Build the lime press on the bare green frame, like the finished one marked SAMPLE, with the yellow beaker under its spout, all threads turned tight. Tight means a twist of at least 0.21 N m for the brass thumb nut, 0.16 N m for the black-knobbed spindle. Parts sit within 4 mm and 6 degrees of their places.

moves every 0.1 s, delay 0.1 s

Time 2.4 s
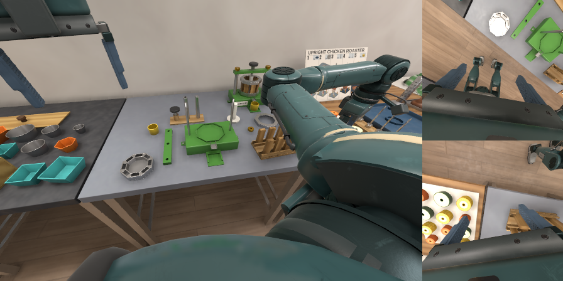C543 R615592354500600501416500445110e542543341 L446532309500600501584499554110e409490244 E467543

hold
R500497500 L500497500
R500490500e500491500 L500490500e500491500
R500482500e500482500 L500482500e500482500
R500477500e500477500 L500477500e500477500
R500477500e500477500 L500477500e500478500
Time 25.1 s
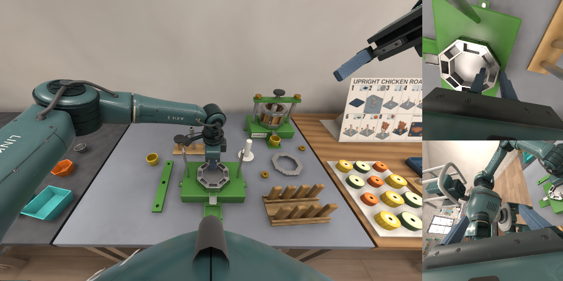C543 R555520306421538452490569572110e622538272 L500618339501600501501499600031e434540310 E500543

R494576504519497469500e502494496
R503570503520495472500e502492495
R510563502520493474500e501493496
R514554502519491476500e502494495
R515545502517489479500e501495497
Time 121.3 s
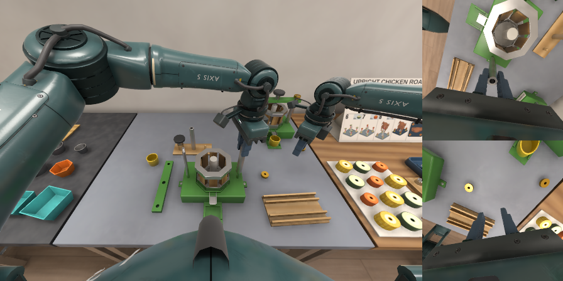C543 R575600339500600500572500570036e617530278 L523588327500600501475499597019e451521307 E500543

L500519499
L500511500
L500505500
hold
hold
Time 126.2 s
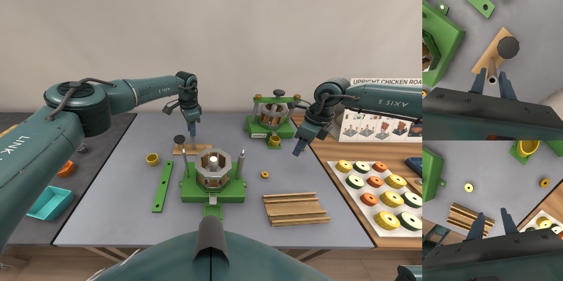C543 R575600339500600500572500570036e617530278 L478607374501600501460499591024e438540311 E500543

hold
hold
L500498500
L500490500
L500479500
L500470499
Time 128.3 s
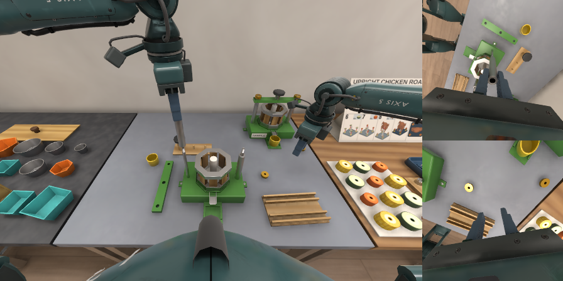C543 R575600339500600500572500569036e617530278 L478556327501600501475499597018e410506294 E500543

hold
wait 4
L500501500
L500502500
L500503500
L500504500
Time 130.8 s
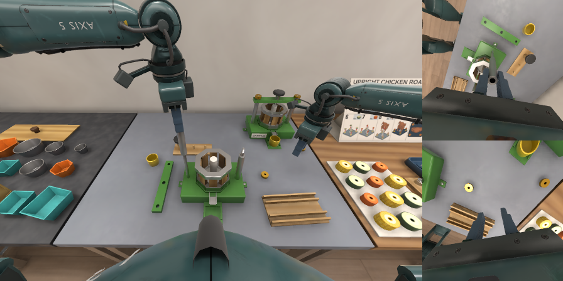C543 R575600339500600500572500569036e617530278 L478564328501600501475499597018e409510296 E500543

L500521500
L500528500
L500532500
L500533500
L500534499e501512505
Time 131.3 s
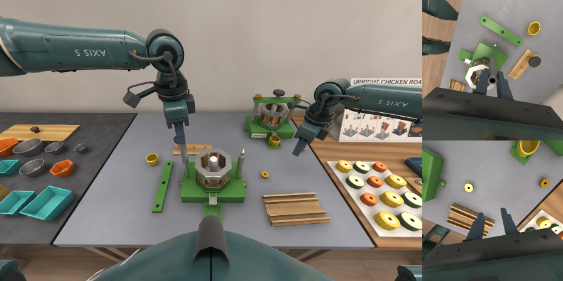C543 R575600339500600500572500570036e617530278 L478576328501600501475499597018e408515298 E500543

L500534499e501513505
L500531500e502512505
L500526500
L500518500
L501511500
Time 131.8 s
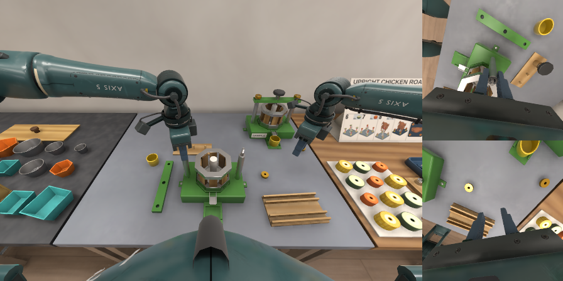C543 R575600339500600500572500570036e617530278 L478593328501600501475499597018e409522301 E500543

L500504500
L500501500
hold
hold
L500500500500500500514
hold
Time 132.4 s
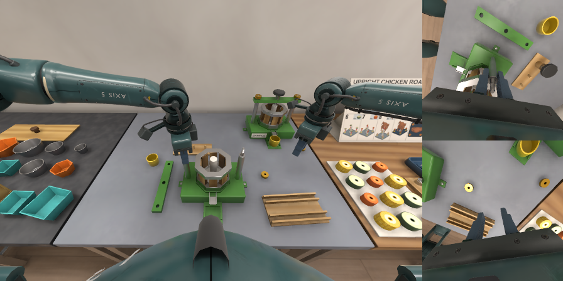C543 R575600339500600500572500569036e617530278 L478596328501600501475499597018e409523302 E500543

hold
hold
hold
hold
L500490500
L501480500
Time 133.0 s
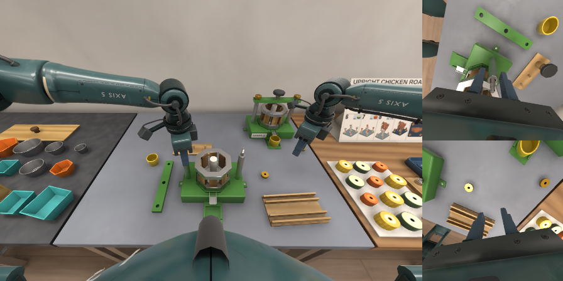C543 R575600339500600500572500570036e617530278 L478596328501600501475499597032e409523302 E500543

L501470500
L499466500500499500518
L493467500500491500500
L487474500500481500500
R500500500 L479488500500468500500e485489487
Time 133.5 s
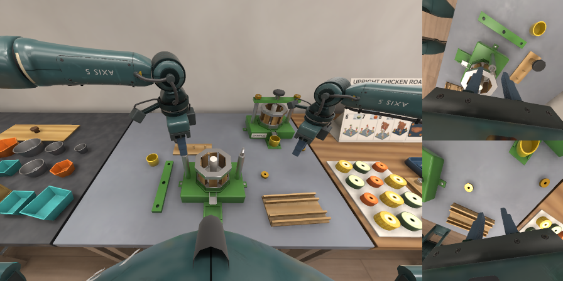C543 R575600339500600500572500570036e617530278 L477581328501600501470499595045e408517299 E500543

L472502500499458500500e480494485
L468517500499453500500
L468530500500452500500
L472543500500457500500
L477553500500464500500
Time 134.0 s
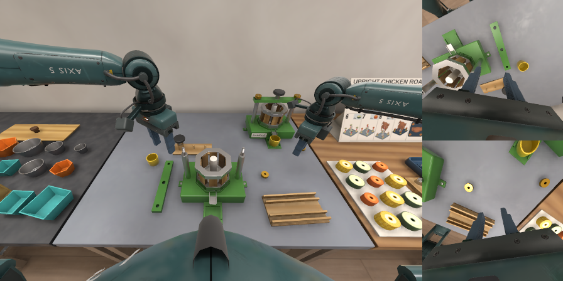C543 R575599339500600500572500570036e617530278 L462585328501600501413500549050e397516292 E500543

L482559500500472500500e493522503
L488560499500481500500e499524507
L493558500500488500500e503524509
L496553500500493500500e506525510
L498537500501497500500e505518507
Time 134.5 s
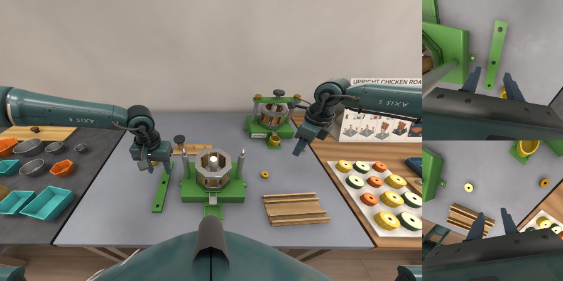C543 R575600339500600500572500569036e617530278 L454616328501600501400501504050e395529294 E500543

L500523500e503510504
L500510500
L500503500500500500500
hold
hold
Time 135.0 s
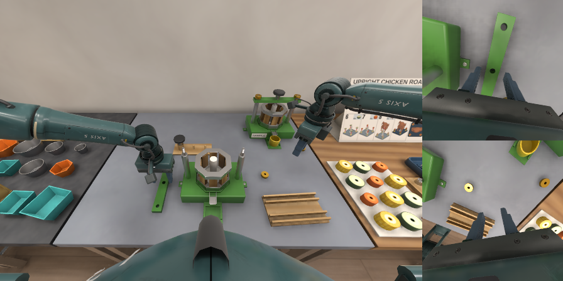C543 R575600339500600500572500570036e617530278 L453628328501600501400501501050e396534296 E500543

hold
L500506500
L500513499
L500516499
L500513500e500512501
L500507500
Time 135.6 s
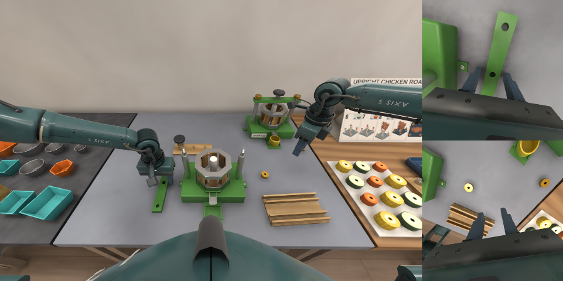C543 R575600339500600500572500570036e617530278 L453632328501600501400501501050e397537297 E500543

L500502500
hold
hold
L500500500500500500460
L500500500500500500460
L500500500500500500460
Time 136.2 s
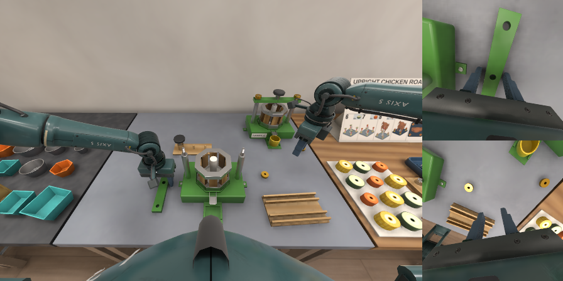C543 R575600339500600500572500570036e617530278 L453634328501600501400501501042e397539297 E500543

L500500500500500500462
hold
hold
L500494500
L500484500
L500466500
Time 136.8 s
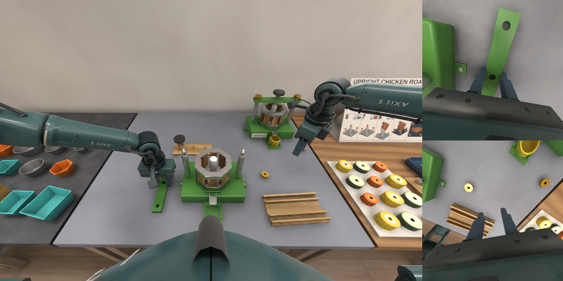C543 R575600339500600500572500570036e617530278 L453633328501600501400501501032e397539297 E500543

L500448500
L501437500500501500500
L503434500500503500500e494468488
L508435500500508500500e500469491
L515436501500515500500e506471495
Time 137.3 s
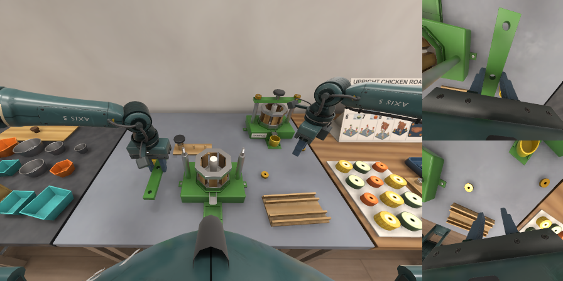C543 R575600339500600500572500569036e617530278 L454606328501600501400501503032e392526291 E500543

L525441500500524500500
L535446501500533501500
L544457500500541501500
L550470500500547500500
L552485500500550499500
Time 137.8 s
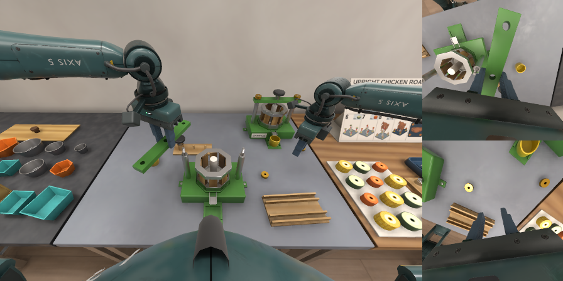C543 R575600339500600500572500570036e617530278 L469576327500600501414500552032e402513294 E500543

L553496501500551499500e543503521
L549505500500547500500e542506518
L543513500501541500500e537510515
L531517500501530499500
L517517500500517499500
